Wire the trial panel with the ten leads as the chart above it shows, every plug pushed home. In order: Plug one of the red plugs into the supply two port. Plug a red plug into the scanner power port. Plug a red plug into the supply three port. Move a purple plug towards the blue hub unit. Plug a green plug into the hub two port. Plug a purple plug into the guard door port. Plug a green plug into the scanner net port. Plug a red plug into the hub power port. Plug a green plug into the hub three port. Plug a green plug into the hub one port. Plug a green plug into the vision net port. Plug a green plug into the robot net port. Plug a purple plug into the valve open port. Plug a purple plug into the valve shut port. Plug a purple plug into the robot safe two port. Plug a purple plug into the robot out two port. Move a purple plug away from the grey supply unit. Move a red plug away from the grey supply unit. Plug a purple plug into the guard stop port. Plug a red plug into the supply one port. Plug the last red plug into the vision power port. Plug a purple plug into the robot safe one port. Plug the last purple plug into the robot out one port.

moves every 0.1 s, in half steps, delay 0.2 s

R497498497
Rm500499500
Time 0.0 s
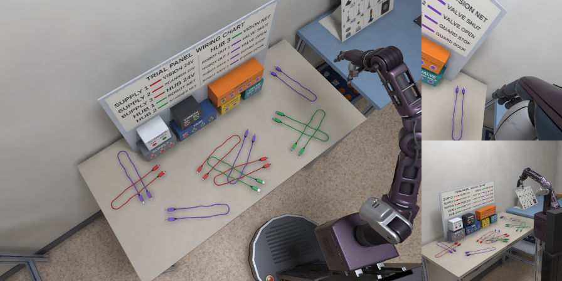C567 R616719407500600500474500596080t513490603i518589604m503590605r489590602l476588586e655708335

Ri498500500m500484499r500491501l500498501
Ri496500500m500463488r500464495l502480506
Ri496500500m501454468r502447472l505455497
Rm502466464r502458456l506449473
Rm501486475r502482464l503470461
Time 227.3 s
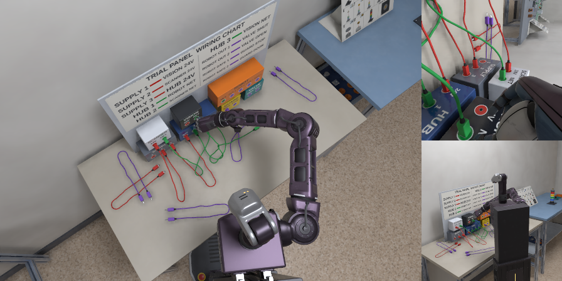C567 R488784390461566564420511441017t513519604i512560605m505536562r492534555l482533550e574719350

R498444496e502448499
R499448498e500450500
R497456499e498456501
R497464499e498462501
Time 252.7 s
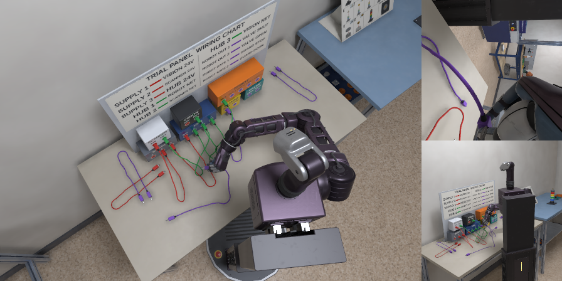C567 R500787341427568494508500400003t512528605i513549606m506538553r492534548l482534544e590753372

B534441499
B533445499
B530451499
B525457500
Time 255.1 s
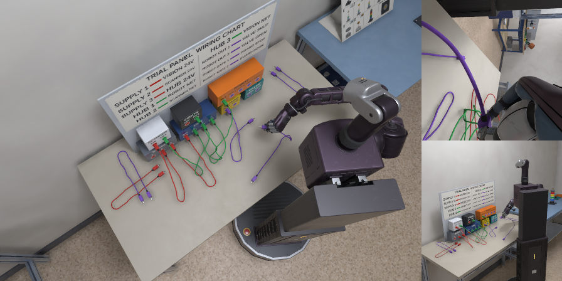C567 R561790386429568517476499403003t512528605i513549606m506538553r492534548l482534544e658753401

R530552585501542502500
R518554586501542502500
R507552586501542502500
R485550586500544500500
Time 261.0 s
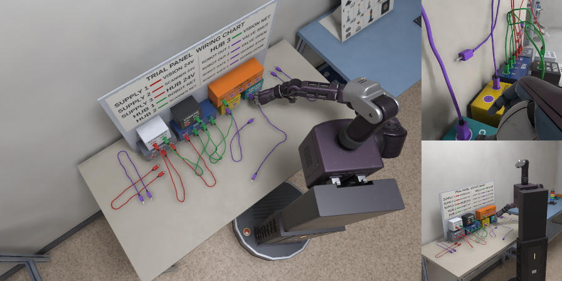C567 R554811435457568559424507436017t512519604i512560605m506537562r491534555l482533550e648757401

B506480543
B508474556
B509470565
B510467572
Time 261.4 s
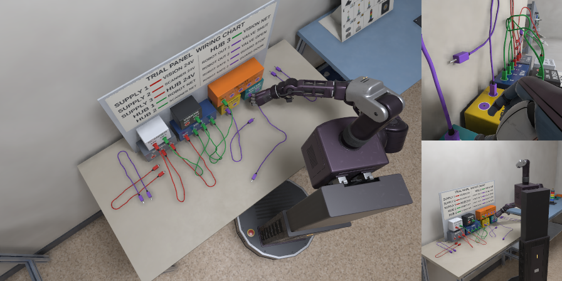C567 R548811432450568554431507428017t512519604i512560605m506537562r491534555l482533550e645757409

B511466575
B512465577
B511467572
B510470565
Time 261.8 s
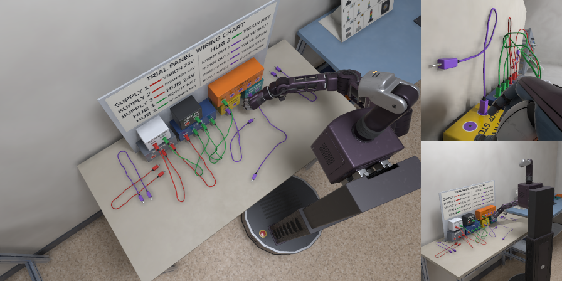C567 R539811426441568544446507416017t512519604i512560605m506537562r491534555l482533550e640757420

B508474558
B506479546
B504486530
B502493515
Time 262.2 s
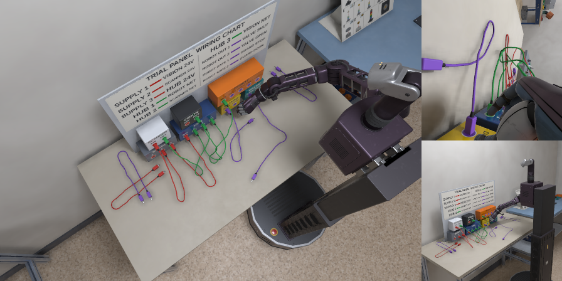C567 R532811420434568532462507408017t512519604i512560605m506537562r491534555l482533550e631757432

hold
hold
hold
hold
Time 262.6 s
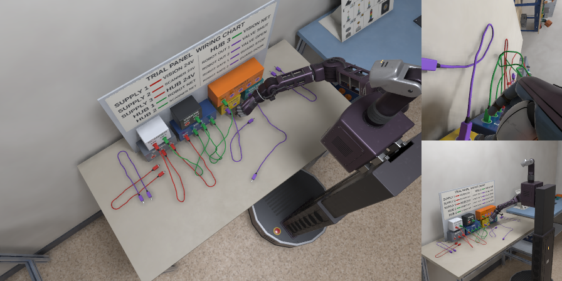C567 R530811418433568529466507406017t512519604i512560605m506537562r491534555l482533550e628757435

R516500498498498501500
R533498495496496500500
R562498494491492499500
R588498492488490498500
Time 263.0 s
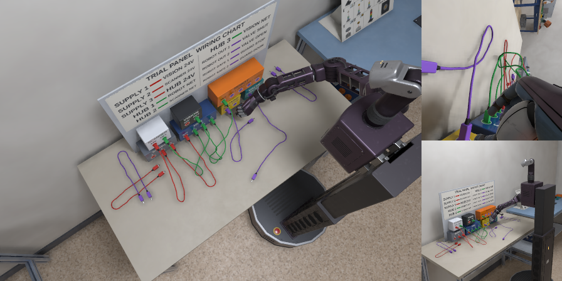C567 R533811418432568528467506406017t512519604i512560605m506537562r491534555l482533550e631758436

R605500494487490499500
R610498498487492499500
R607498513488498498500
R600500528492502497500
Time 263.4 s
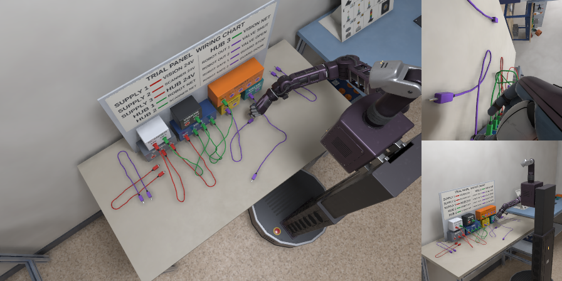C567 R549811417432570519472499404017t512519604i512560605m506537562r491534555l482533550e643758438

R592500547494508496500
R592500555496512495500
R590500561498514496500
R588500561498516496500
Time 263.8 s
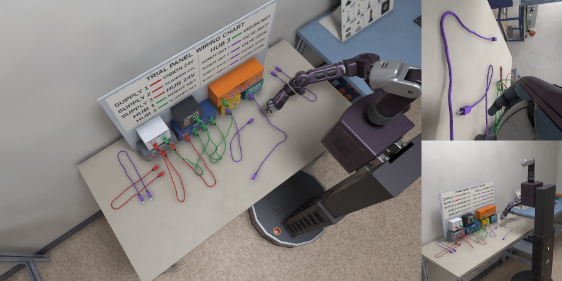C567 R568810424434573517470495405017t512519604i512560605m506537562r491534555l482533550e662756439

R581502566501518497500
R570504571501520497500
R545510583504522500500
R521514595505524502500
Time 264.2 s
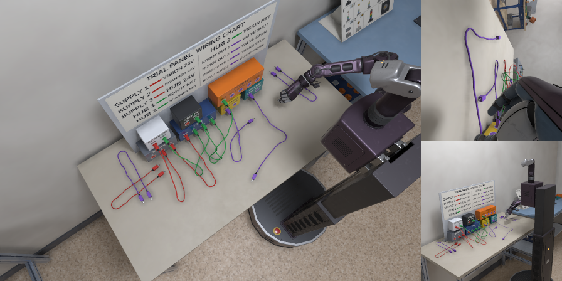C567 R587811439438574525457495410017t512519604i512560605m506537562r491534555l482533550e680750436

R504520604508524503500
R496522607508526503500
R494522606509526505500
R494520602511526506500
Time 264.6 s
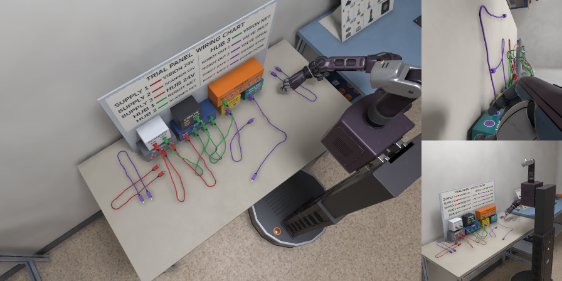C567 R590814456441572536446497416017t512519604i512560605m506537562r491534555l482533550e680751435

R495514578509520505500
R496510554508516503500
R495504526
hold
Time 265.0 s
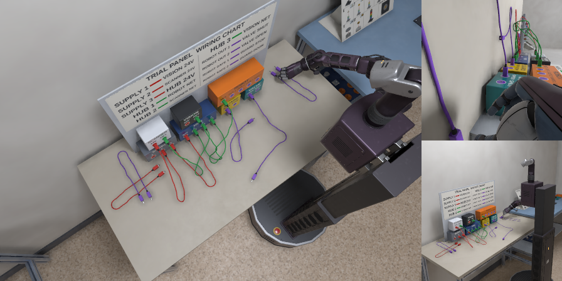C567 R589817476445568549433499426017t512519604i512560605m506537562r491534555l482533550e673757435

hold
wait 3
R499498498
hold
hold
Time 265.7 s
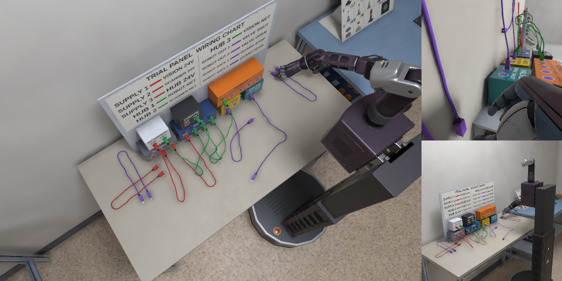C567 R589818477446567551432500427017t512519604i512560605m506537562r491534555l482533550e672757435

R493506503
R487518510
R479532517
R476542521
R479542517
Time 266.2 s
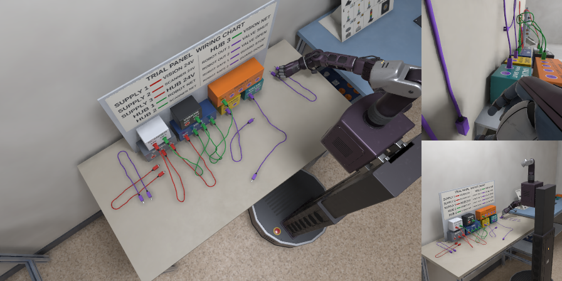C567 R587821479446567551432500427017t512519604i512560605m506537562r491534555l482533550e668760435

R487534510
R493522503
R497514499
R499508498
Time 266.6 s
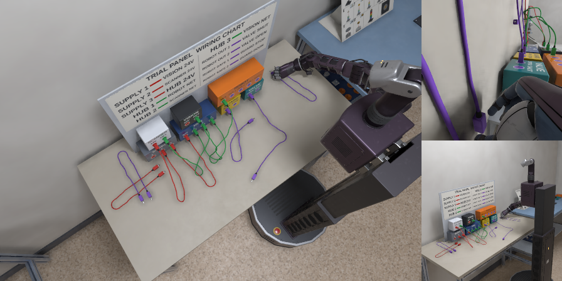C567 R584827482445567551432500427017t512519604i512560605m506537562r491534555l482533550e659763434

hold
hold
Rt500504500i500496500
hold
Rt500504500i500496500
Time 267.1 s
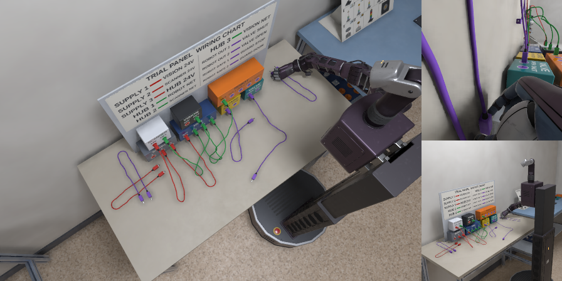C567 R583829482446567551432500427017t512519604i512560605m506537562r491534555l482533550e657764434

R499498498t500504500i500496500
Ri500496500
Rt500503500i500496500
Rt500504500i501496500
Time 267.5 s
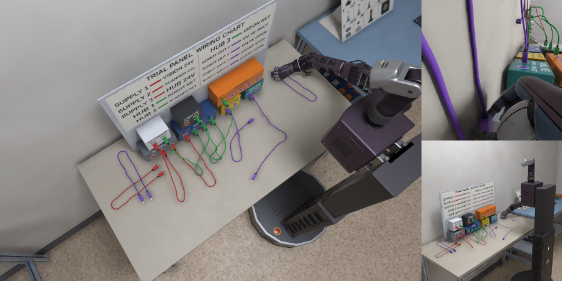C567 R583829482446567551432500427009t513524604i513555605m506537562r491534555l482533550e657764434

Ri501495500
Rt500504500
Rt500503499i500497499
Rt501507497i501493497m500500498r500500498l501500499
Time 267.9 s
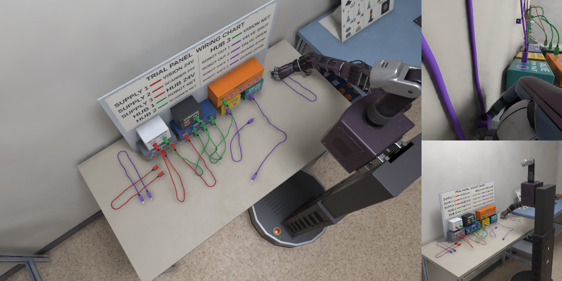C567 R583829482446567551432500427004t513527604i513551606m506537562r491534555l482533550e657764434

Rt501511496i502489496m500500497l501500498
Rr500500497
Rt501511497m500500497l500500498
Rr500500498l500500498
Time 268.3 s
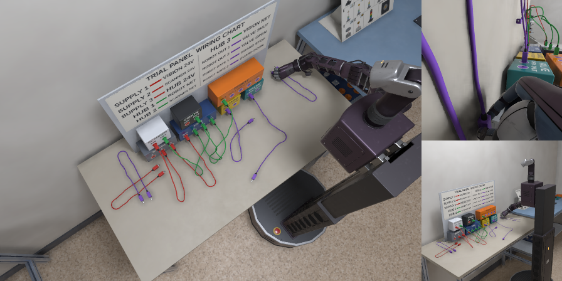C567 R583829482446567551432500427003t513528604i514550605m506537560r491534554l482533548e657764434

Rm500500497r500500498
Rr500500498l501501498
hold
R499496498m500500498r500500498l500500498
R499490498
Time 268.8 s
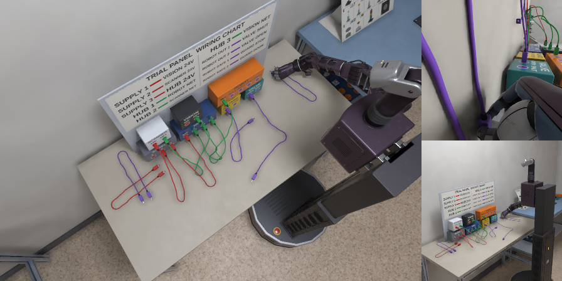C567 R583829482446567551432500427002t513528604i514550605m506537557r492533551l482533546e657764434

R499476498
R498458494501500502500m500500498r500501499l500501499
R495444483497502503500
R489434463494504507500
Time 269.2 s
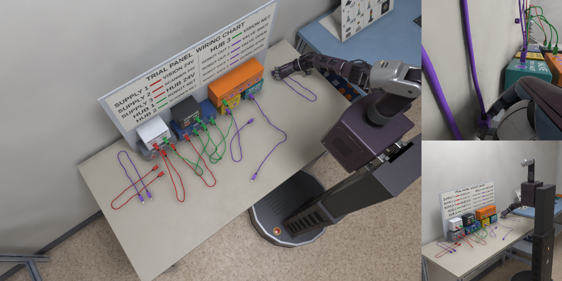C567 R583826482446567551432500427002t513528604i514550605m506537555r492533549l482533544e660762435

R482440440491508510500
R475450417488510513500t502510497m500501499r500501499l500501499
R471468402485510517500
R469482392484510519500
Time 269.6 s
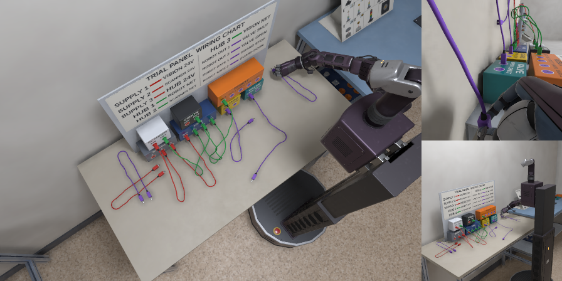C567 R582816476445567550430495429002t513528604i514550605m506537553r492534548l482534543e669758436

R466494391484512519500
R465500389483512518500r500501499
R466506395485512517500
R469514413489510515500
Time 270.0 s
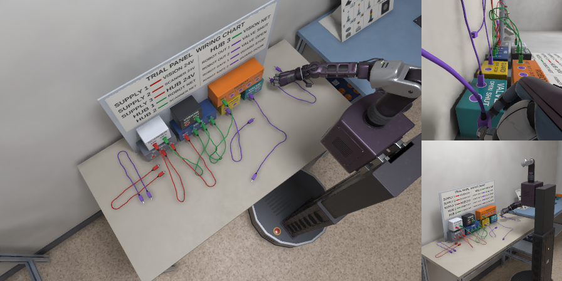C567 R576812456441565548426480436003t513528604i514550605m506538552r492535547l482535542e675759433

R470524443492506512500
R474534478
R481538501499502503500
R486532508
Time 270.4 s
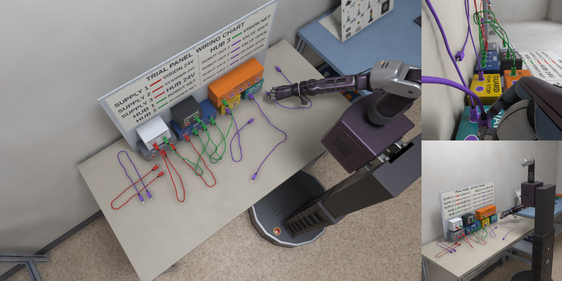C567 R569815439438563547424467444003t513528604i514550605m506538552r492536547l482535542e674770423

R491520506
hold
R500502500
hold
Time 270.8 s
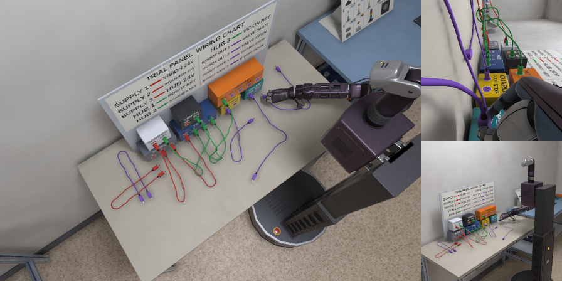C567 R567820440438563547424466445003t513528604i514550605m506538552r492536547l482535542e671774419

hold
R492500507500502500500
R483500516500504500500
R477500522
R478500526499504498500
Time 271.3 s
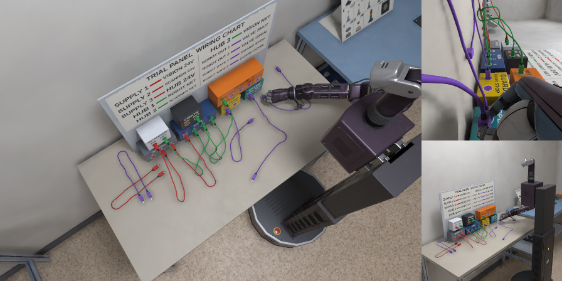C567 R567821441438563547424466445003t513528604i514550605m506538552r492536547l482535542e670775419

R483500522499502498500
R487498516502500499500
R491500510504498498500
R492498507504496498500
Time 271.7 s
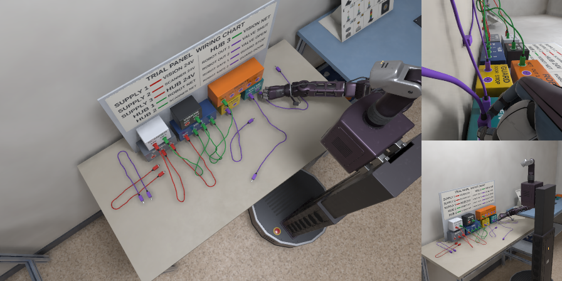C567 R563821446439563548422466447003t513528604i514550605m506538552r492536547l482535542e665774421

R495500504501498497500
hold
hold
hold
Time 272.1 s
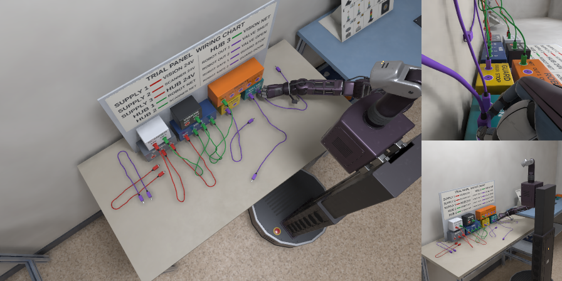C567 R562821447439563548423468445003t514528604i514550605m506538552r492536547l482535542e664774422

R494498507504498498500t502517494i502483493m500500501r500500501l500500501
R492498512505496496500t503522491i503478490
R487498516507494495500t503523490i504478489
R488500518509492494500i504477489
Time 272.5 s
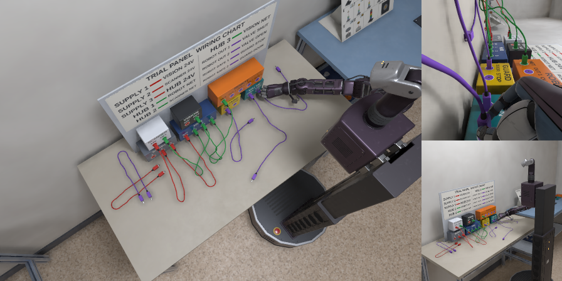C567 R562821448439563548423469444002t514529604i513550605m506538553r492536547l481535543e664774423

R486500519509492494500t501523490r499500499
R487500521507494495500t499523490
R489500520505498496500
hold
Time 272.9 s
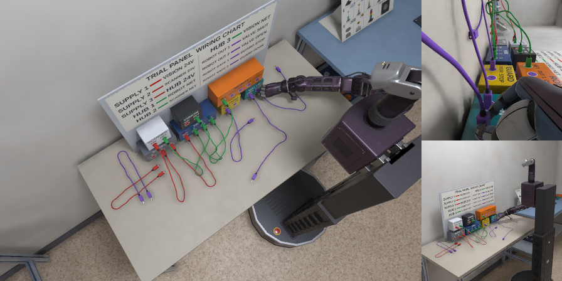C567 R560820449439563548426474438002t517529604i515549605m506538553r491536547l481535543e661772426

R492502512
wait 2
R494502507t498512496i501488496
R497502503t501500500i500499500
R500502500t500498500i500502500
